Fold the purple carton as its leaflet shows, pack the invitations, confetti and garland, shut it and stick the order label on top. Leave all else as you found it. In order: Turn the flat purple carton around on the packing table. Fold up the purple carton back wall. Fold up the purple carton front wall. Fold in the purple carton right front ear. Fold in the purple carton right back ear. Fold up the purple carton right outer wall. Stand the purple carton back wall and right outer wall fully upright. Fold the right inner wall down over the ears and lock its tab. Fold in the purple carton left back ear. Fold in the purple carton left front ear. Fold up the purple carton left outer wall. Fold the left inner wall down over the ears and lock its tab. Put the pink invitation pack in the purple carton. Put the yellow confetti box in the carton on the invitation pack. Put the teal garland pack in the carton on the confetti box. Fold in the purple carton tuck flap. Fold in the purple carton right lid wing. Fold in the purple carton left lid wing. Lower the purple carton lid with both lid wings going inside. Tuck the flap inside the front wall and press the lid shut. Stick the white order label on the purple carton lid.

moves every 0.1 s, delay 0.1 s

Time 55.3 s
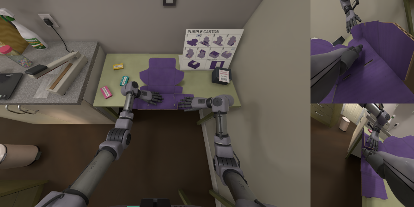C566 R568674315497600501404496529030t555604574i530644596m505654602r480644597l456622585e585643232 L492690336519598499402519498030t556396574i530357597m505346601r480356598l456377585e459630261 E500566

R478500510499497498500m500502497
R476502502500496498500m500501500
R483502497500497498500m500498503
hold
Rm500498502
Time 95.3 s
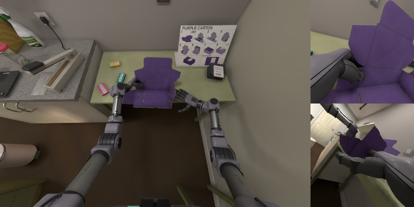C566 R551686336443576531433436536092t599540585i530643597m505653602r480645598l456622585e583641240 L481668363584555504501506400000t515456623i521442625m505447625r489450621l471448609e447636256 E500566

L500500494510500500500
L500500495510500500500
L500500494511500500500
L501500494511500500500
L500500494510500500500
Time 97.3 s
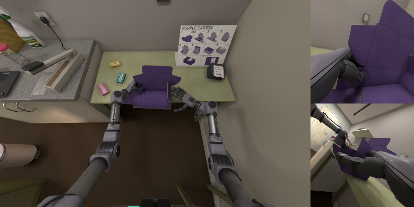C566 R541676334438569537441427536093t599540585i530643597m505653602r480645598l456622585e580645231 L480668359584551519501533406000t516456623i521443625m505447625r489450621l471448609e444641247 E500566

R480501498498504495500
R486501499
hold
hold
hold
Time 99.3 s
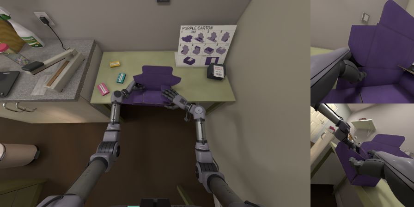C566 R528677331448576539439435546068t566566600i530644595m505653602r480645598l456622585e565650223 L481668359584551519501533406000t515456623i521443625m505447625r489451621l471448609e444641248 E500566

Rt497493503
Rt509483503
hold
Rt514493499
Rt507500498
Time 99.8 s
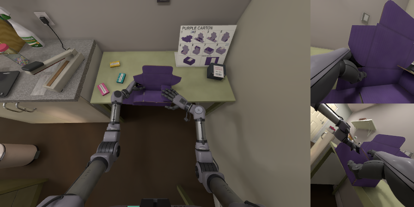C566 R528676331448576539439435546080t569553604i530644596m505653602r480645598l456622585e565650223 L481668359584551519501533406000t515457623i521443625m505447625r489451621l471448609e444641247 E500566

R499500500499500499500
R495499502495496497500
R490497503492492495500
R489495504491489494500t500501500
R492494502491489493500
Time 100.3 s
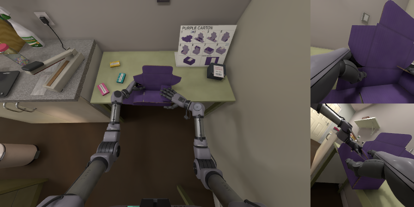C566 R526676332449581529433441545079t574555602i530643596m505654602r480645597l456622585e563649227 L481668359584551519501533406000t515457624i521443625m505447625r489451621l471448609e444641247 E500566

R496496500493493495500
hold
hold
hold
R499500500t492504502
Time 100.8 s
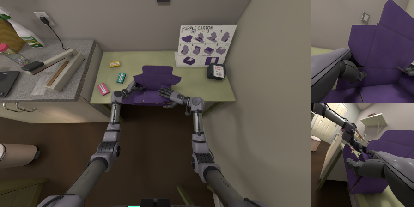C566 R524675331451585519426448544078t574555602i530643597m505653602r480646596l456622585e561647234 L481668359584551519501533406000t515457624i521443625m505447625r489451621l471448609e444641247 E500566

hold
hold
R500500500
hold
hold
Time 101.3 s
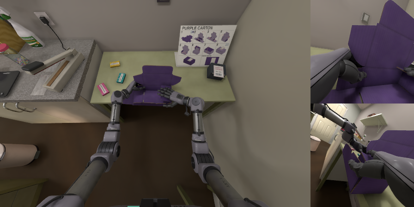C566 R524674331451585519427448544074t567559604i530643597m505653602r480646596l456622585e561647234 L481668359584551519501533406000t515457624i521443625m505447625r489451621l471448609e444641247 E500566

hold
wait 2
R501501505500497499500 L499500500501497500500
R502501510500494499500 L498500501501495500500
R502500514500492500500 L497500502500493501500
R502500514500493500500t499500500 L497499502500493501500
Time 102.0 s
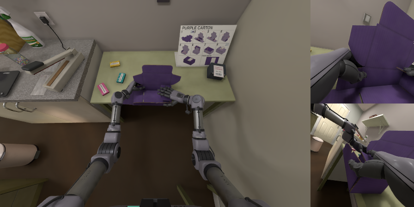C566 R525675334451585517424448540074t567559604i530643597m505653602r480646596l456622585e561646237 L480668360583550523505534406000t515457624i521443625m505447625r489451621l471448609e445642246 E500566

R502499509 L498500501
Rt498500500
hold
Rt498502500
Rt498503499
R499501502
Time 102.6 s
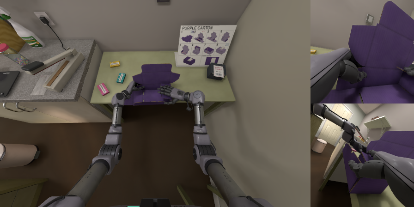C566 R525674336450585515422448536074t565559604i530643597m505653602r480646596l456622585e563643243 L479668360582551527510534406000t515457624i521443625m505447625r489451621l471448609e446643244 E500566

R499501505
hold
R500499503t502500500
Rt502500501
Rt502500501
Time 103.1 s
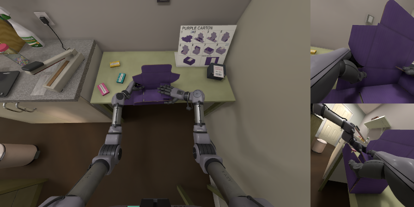C566 R525674338450585515422448536074t567559604i530643597m505653602r480646596l456622585e563642245 L479668360582551527510534406000t515457624i521443625m505447625r489451621l471448609e446643244 E500566

Rt501501500
R499500503t499502499
R499501505t497503498
R499500505
hold
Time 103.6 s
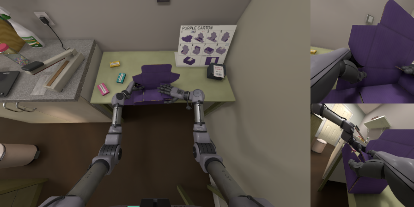C566 R525675339450585515422448536074t567559603i530643597m505653602r480646596l456622585e563642246 L479668360582551527510534406000t515457624i521443625m505447625r489451621l471448609e446643244 E500566

R500500501
hold
Rt499500501i499494507m500492507r501492508l501497504
Rt499499502i499495506m500485513r501487513l501494507
Ri499495506m500485513l502493508
Rt498501501i498486511m500484511 Li498523488m500515490
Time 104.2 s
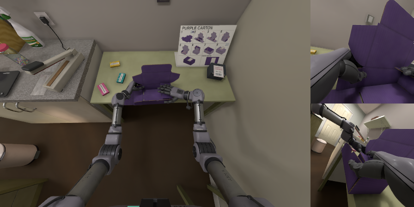C566 R525674339450585515422448536069t567558604i530639602m505645609r480640602l456619589e563641246 L479668360582551527510534406000t515457624i521443625m505447625r489451621l471448609e446643244 E500566

Rt498503500i498486511m500483510
Rt498504498i498485510m500483509
Rt498505497i498484508m500482507r500496503
Rt498505495i498485507m500482507
Ri499487506m500482506
